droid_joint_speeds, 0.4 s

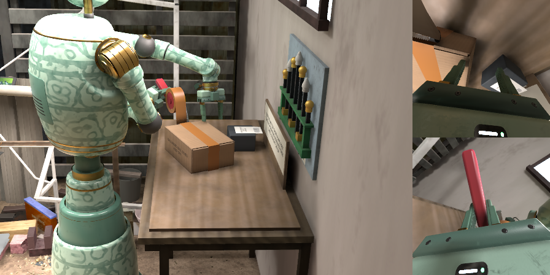R joints 31 -9 -81 72 -54 -75 47, 457 168 997, 95 27 13, -4 -33 94, 22. L joints 84 -9 -109 36 131 -77 -33, 548 -51 929, -4 -21 -98, 99 -10 -2, 70. Torso joints 403. Base. Camera -629 -1765 1693, 51 77 -38, 84 -55 2

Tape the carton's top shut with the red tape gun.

[0.33, 0.02, -0.41, -0.01, 0.54, -0.40, 0.28, 1.00, 0.00, 0.00, 0.00, -0.01, 0.00, 0.00, 0.00, 0.37, 0.001, 0.000, 0.000, 0.000]
